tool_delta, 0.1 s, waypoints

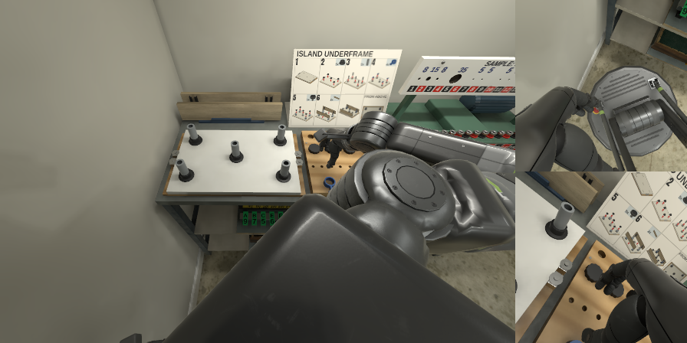R 228 480 406, -1 100 -1, 0 1 100, 56, tips 15 12 125, 24 82 126, 6 83 126, -10 40 66, -22 39 59. L -179 627 -104, 68 71 -17, 56 -66 -51, 96, tips 15 12 123, 21 -106 124, 4 -106 125, -13 -107 122, -28 -104 102. Base. Head -46 54. Camera 1416, 1 81 58, 100 -1 0

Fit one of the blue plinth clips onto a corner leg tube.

R471491513500499573501t500500500i500500500m500500500r500500500l500500500 L501499499500500501500 B500500500 E501499
